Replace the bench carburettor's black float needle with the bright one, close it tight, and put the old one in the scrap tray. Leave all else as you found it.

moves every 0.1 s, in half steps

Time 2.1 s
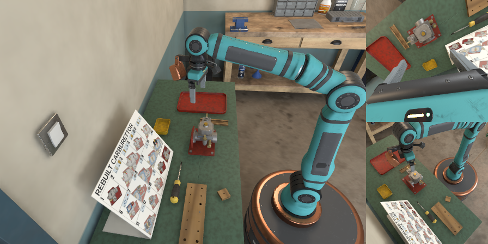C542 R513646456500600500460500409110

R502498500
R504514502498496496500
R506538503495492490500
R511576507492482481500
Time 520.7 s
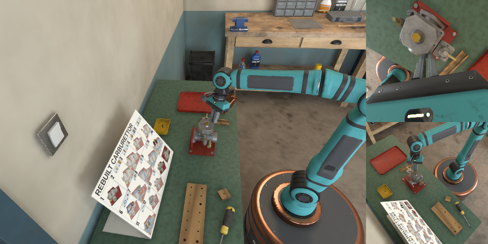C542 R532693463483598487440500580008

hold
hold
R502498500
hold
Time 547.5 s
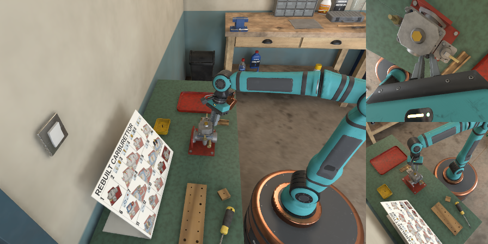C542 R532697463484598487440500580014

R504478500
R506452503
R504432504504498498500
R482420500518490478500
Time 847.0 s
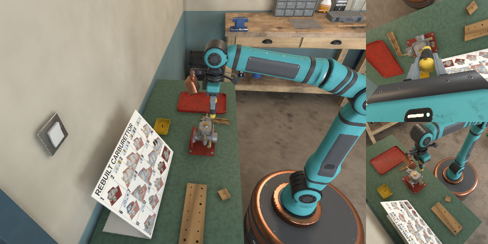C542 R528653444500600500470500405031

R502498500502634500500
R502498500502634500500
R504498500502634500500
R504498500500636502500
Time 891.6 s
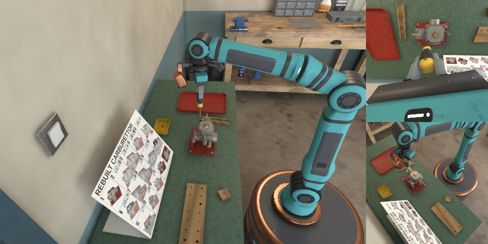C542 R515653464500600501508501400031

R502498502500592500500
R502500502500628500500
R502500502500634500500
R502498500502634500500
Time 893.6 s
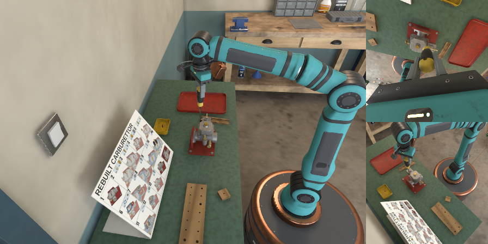C542 R516652464501600500455500589031

R502496500500372500500
R502498500500368500500
R502498500500368500500
R500498500500366500500
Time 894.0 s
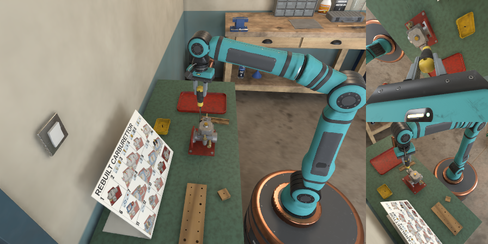C542 R516652464501600500405500531031

R500496500500366500500
R500496500500366500500
R502496500498368500500
R502498500498368500500
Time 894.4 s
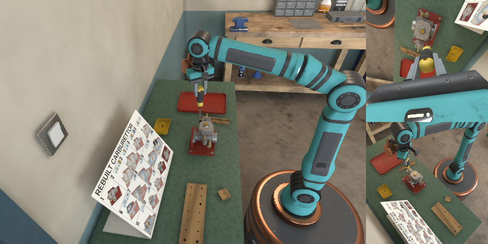C542 R515652464501600501408501461031

R502498500498366500500
R502498498500366500500
R502496498500366500500
R502496498500376500500
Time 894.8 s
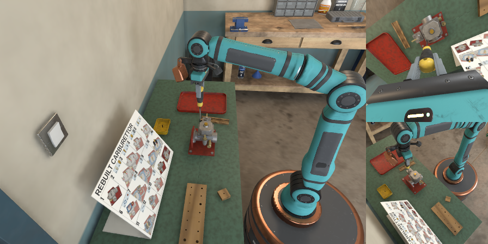C542 R515652464500600501474501404031

R502496500498396500500
R502500500498426500500
R502504500498458500500
R502506500
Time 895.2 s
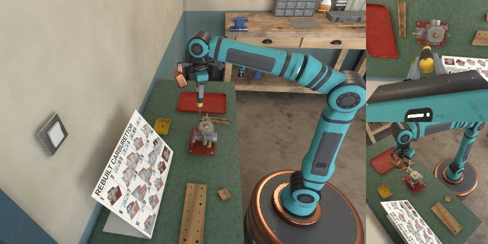C542 R515653464500600500516500401031

hold
hold
hold
R502498500502544500500
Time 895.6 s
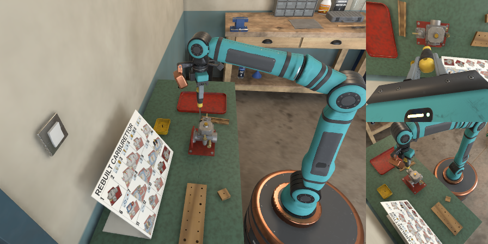C542 R515653464500600500516500401031

R502500500502590500500
R502500500502626500500
R504500500500632502500
R504500500500634502500
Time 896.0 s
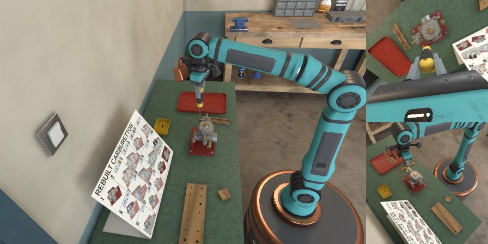C542 R515653464500600500448500415031

R504500500500634500500
R502500500500634500500
R502500500500634500500
R502500498502634500500
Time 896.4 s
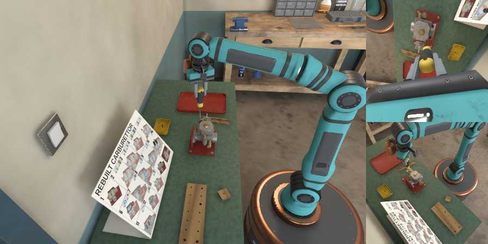C542 R516653464500600500402500479031

R502500498502634500500
R502500498500634500500
R502500500500634500500
R504500500500634502500
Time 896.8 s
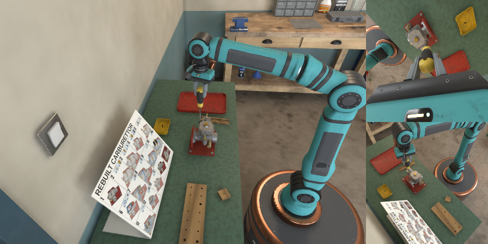C542 R516653464500600500418500557031

R502500500500634500500
R502500498500634500500
R502500498500634500500
R502498498500620500500
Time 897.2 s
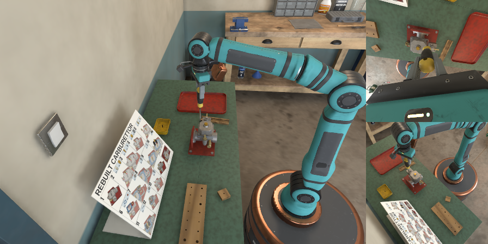C542 R516653464500600500484500599031

R502492500500580500500
R502488500500526500500
R502488500500464500500
R504492500500418500500
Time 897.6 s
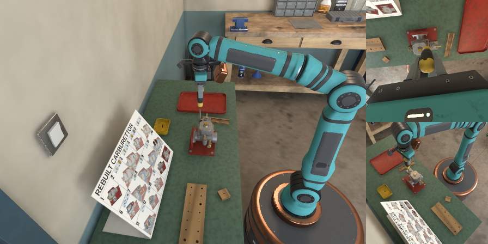C542 R516652464500600500495500600031

R502496500500386500500
R502498502500374500500
R502498500500368500500
R502498500500368500500
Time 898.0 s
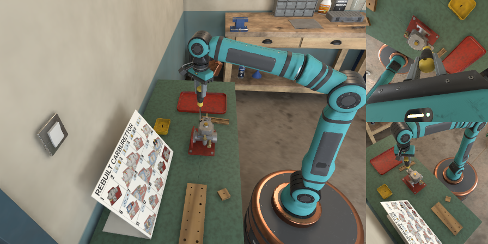C542 R516652464501600500428500570031

R502496500500366500500
R502496500500366500500
R502496500500366500500
R502498500500368500500
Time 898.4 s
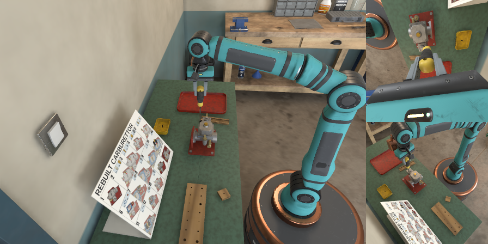C542 R516652464501600501400501496031

R500498500498368500500
R500498500498366500500
R500498500498366500500
R502496498500366500500
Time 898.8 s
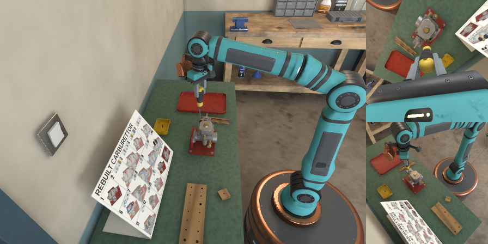C542 R515652464501600500434501425031

R502496498500370500500
R502496498500388500500
R502498500498412500500
R502502500498446500500
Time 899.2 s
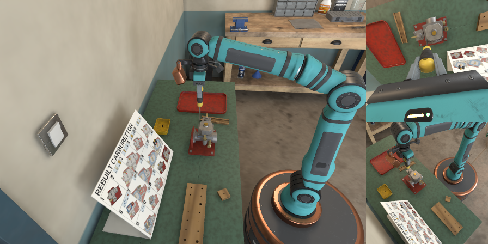C542 R515652464500600500492500400031

R502506500
hold
hold
hold
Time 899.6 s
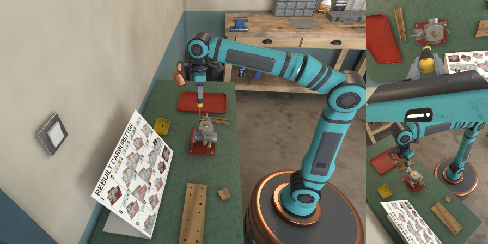C542 R515653464500600500499500400031

R504498500500544500500
R504500500500590500500
R504500500502626500500
R502500500502634500500
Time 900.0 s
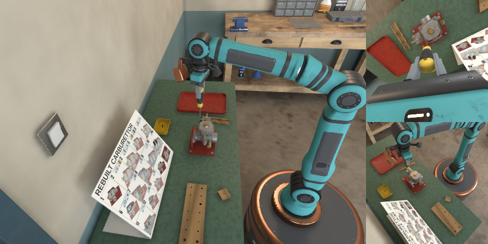C542 R515653464500600500458500409031

R502498500502634500500
R502500500500634500500
R504500500500634500500
R504498500500636500500
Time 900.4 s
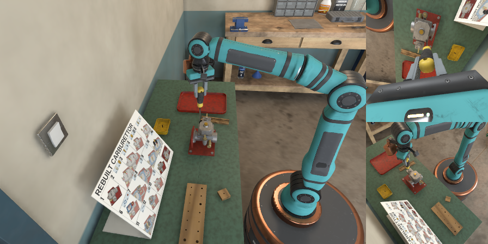C542 R516653464500600500403500477031

R504498500500636500500
R502498500500636500500
R502498498500634500500
R502498498500634500500
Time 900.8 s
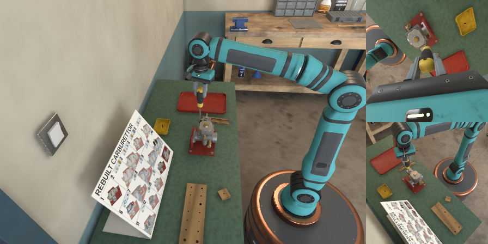C542 R516654464500600500417500556031

R504498498500634500500
R504498498500636500500
R502498498500634500500
R502496498500606500500
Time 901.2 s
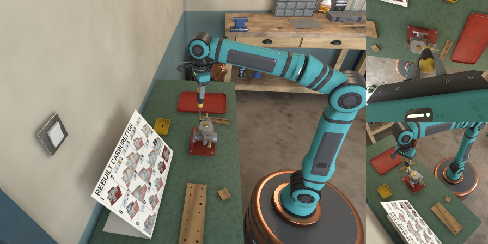C542 R516654464500600501474499597031

R502490500500562500500
R502488500498500500500
R502490500498444500500
R502496500500402500500
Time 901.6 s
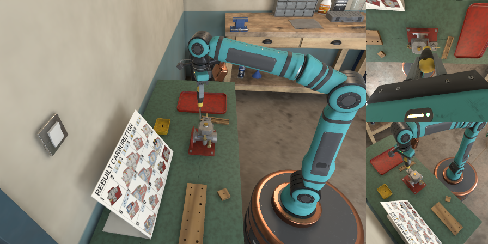C542 R516652464500600500481500598031

R502498500500380500500
R502496500500370500500
R502496500500368500500
R502498502500366500500
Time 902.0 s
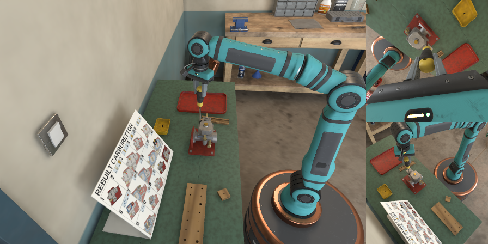C542 R516652464501600500418500557031

R502498500500366500500
R502498500500366500500
R500496500500368500500
R502496500500368502500
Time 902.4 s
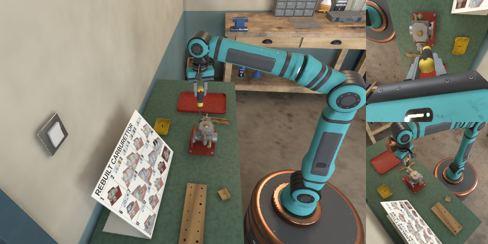C542 R515652464501600501402501480031

R502496500498366502500
R502498498498366500500
R500498498500366500500
R500498498500366500500
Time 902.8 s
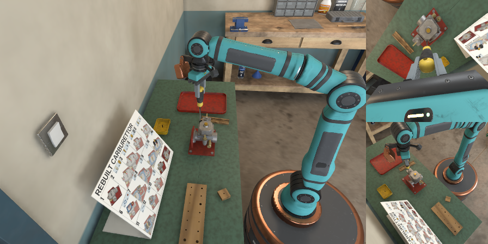C542 R515652464500600500447501415031

R502496498500376500500
R504496500498396500500
R502500500498426500500
R502504500500458500500
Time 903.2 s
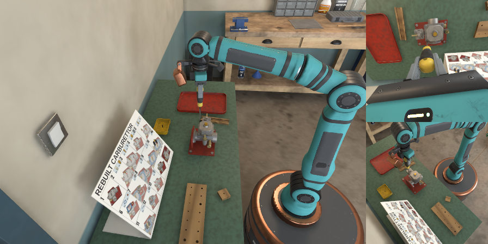C542 R515653464500600500504500400031

R502506500
hold
hold
R502498500
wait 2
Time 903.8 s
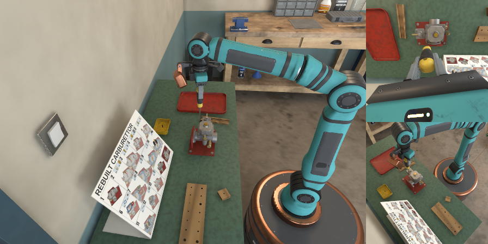C542 R515654464500600501508501400031

R502498500500544500500
R502498500500590500500
R502500500500626500500
R504500500500634500500
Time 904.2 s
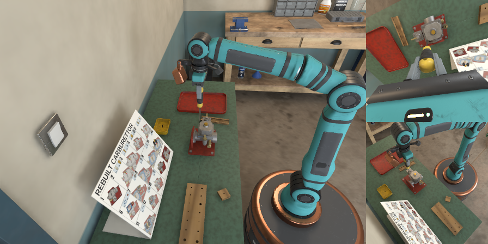C542 R515654464500600500467500406031

R504500500500634500500
R504500500500634500500
R502500500500634500500
R502500498500636500500
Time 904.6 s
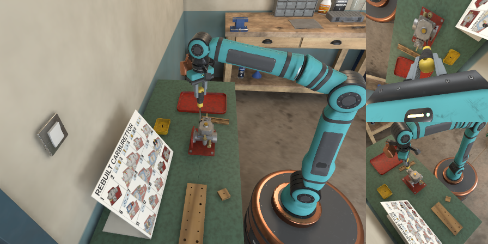C542 R516654464500600500409500459031

R502498498500636500500
R502500498500636500500
R502500498500634500500
R502500498500634502500
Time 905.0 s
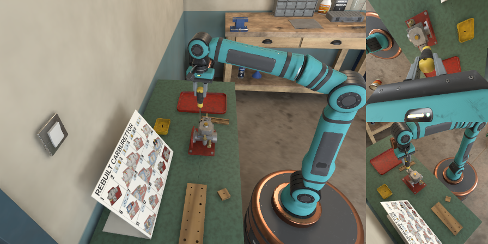C542 R516654464500600500404500530031

R502498498500634502500
R502498500500636502500
R502498500500636500500
R502496500500608500500
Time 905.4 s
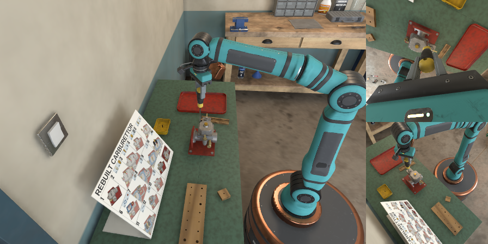C542 R516654464500600500466500594031

R502490498500562500500
R502488500500498500500
R502490500500442500500
R502494500500402500500
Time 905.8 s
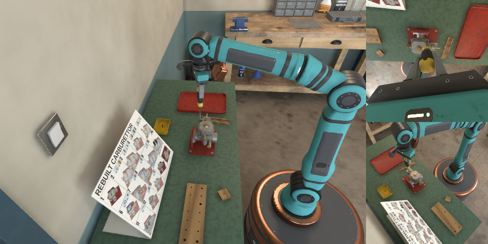C542 R516652464501600500479500598031

R502498500500380500500
R502496500500370502500
R502498500500368502500
R502496500500366500500
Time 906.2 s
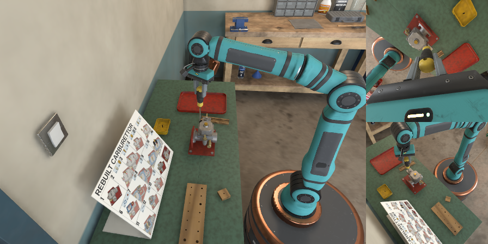C542 R516652464500600500418500557031

R502498500500366500500
R500498500500366500500
R502498500500368500500
R502496500500368500500
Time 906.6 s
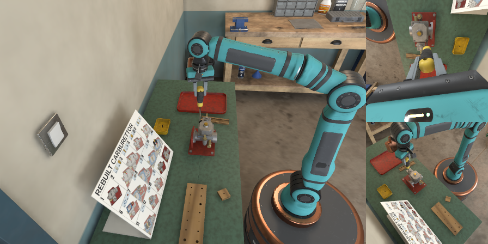C542 R515653464500600500402501481031

R502496500500366500500
R502498500498366500500
R502498498498366500500
R502498498498368500500
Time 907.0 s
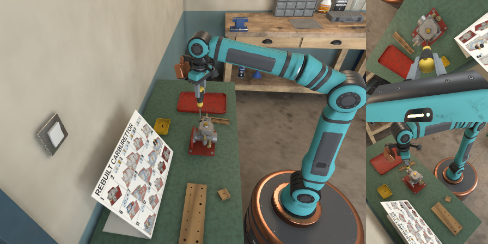C542 R515653464500600500446501416031

R502496498500376500500
R502496500500396500500
R502498500500424500500
R502504500498458500500
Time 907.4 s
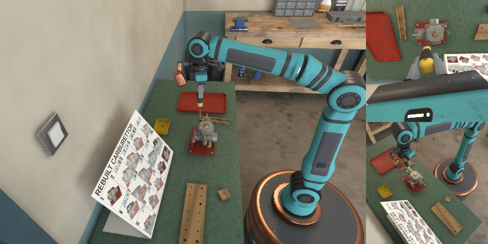C542 R515652464500600501509501400031

R502506500
hold
R502500500
hold
hold
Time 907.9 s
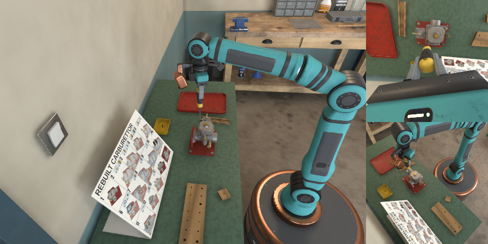C542 R515654464500600500516500401031

R502498500502544500500
R502498500502590500500
R502500500502626500500
R502500500502632500500
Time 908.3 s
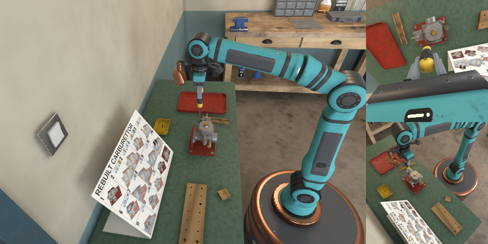C542 R515654464500600500485500401031

R504500500502632500500
R504500500502634500500
R504500500500634500500
R504500500500634500500
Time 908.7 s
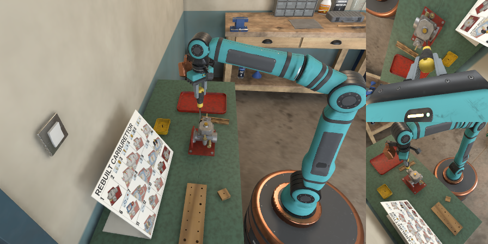C542 R515654464500600500413500451031

R502500500500634500500
R504500500500634500500
R502500500500634500500
R502500498500634500500
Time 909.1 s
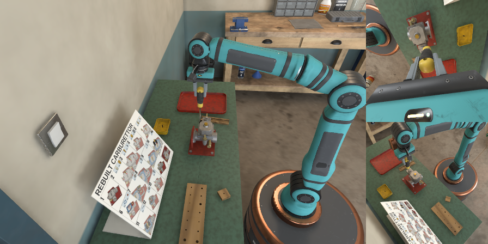C542 R516654464500600500404500529031

R502498498500634500500
R502500498500634500500
R502500498500634500500
R502498498500634500500
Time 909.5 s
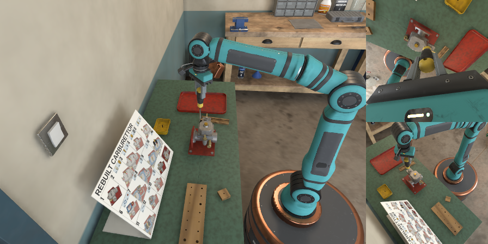C542 R516654464500600500455500590031

R502498498500622500500
R502492500500580500500
R504488500500526500500
R504488500500462500500
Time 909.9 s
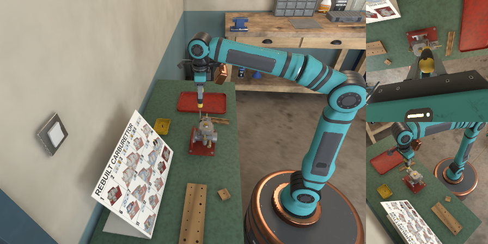C542 R516653464501600500508500600031

R504492500500418500500
R502496500500386500500
R500498500500374500500
R500498500500368500500
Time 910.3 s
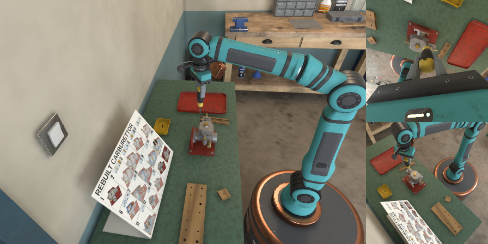C542 R516653464501600500452500588031

R502498500500368500500
R502498500500368500500
R502498500500366500500
R502498500500366500500
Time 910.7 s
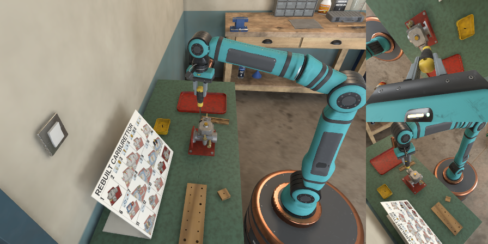C542 R516653464501600501404500526031

R500496500498366500500
R502496500498368500500
R500496500498368500500
R502498500500366500500
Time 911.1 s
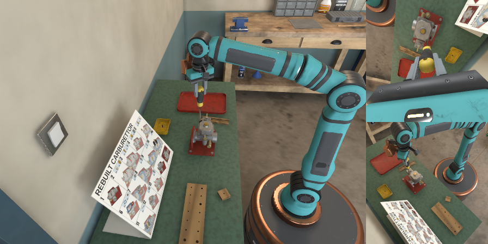C542 R515653464501600500414501449031

R502498498500366500500
R502498498500370500500
R502496498498388500500
R502498500498410500500
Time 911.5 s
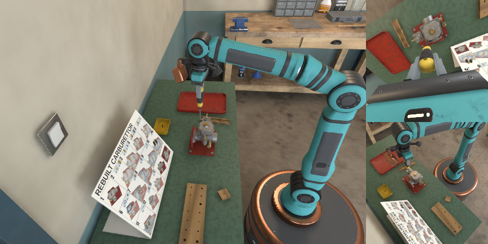C542 R515653464500600501475501403031

R502502500498446500500
R502506500
R502504500500494500500
hold
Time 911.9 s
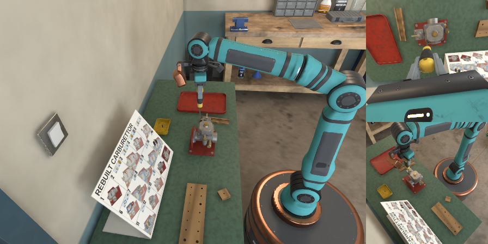C542 R515653464500600500499500400031

hold
R502498500500544500500
R502500500500588500500
R502500500500624500500
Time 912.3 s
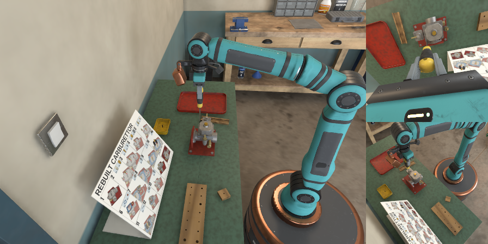C542 R515654464500600500478500403031

R504500500502630500500
R504500500502632500500
R504500500502632500500
R504500500500632500500
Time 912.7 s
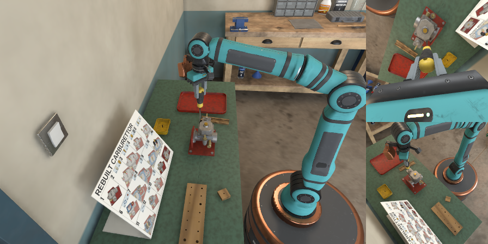C542 R515654464500600500415500448031

R502498500500632500500
R502500500500632500500
R502500498500632500500
R504500498500632500500
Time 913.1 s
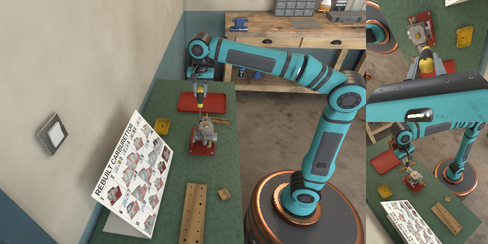C542 R516654464500600500403500524031

R504498498500626500500
R502494500500588500500
R502490500500538500500
R502488500500474500500
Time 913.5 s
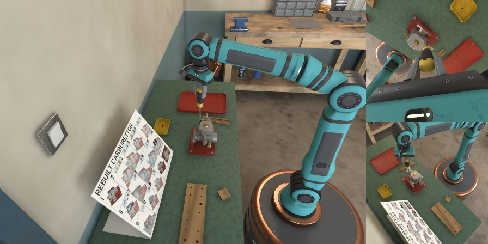C542 R516654464500600500431500573031

R502490500500426500500
R502494500500390500500
R500498500500374500500
R502498500500368500500
